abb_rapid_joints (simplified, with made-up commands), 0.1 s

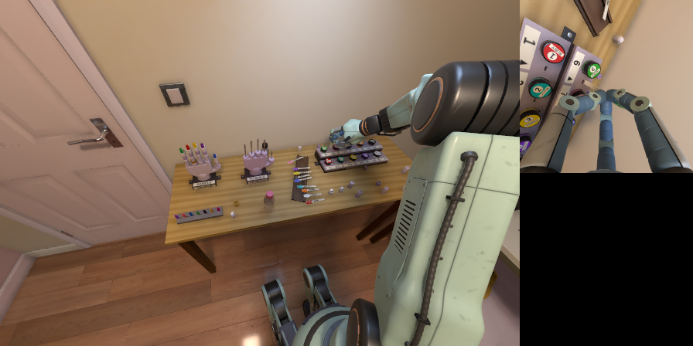R joints 41 25 93 66 44 -82, 560 -295 806, 63 16 -76, 78 -12 62, 0, tips 0 -8 146, 7 3 147, -7 3 147. Torso joints 63. Base. Camera 83 187 1301, 61 -19 -77, -30 -95 0
MoveAbsJ [40.5,25.1,93.4,66.0,43.9,-81.8], v10, fine, tool0;
g_MoveTo 0.0;
Set_thumb [0.0,-8.1,146.4];
Set_index [6.6,3.2,147.3];
Set_middle [-7.0,3.5,147.2];
Set_torso [62.7];
Set_base [0.0,0.0,0.0];

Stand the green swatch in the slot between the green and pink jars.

MoveAbsJ [41.5,26.8,95.0,74.7,42.3,-83.0], v400, fine, tool0;
Set_thumb [0.0,-5.3,145.1];
Set_index [1.4,1.2,144.4];
Set_middle [-1.6,0.8,144.5];
Set_base [0.0,-0.2,0.0];
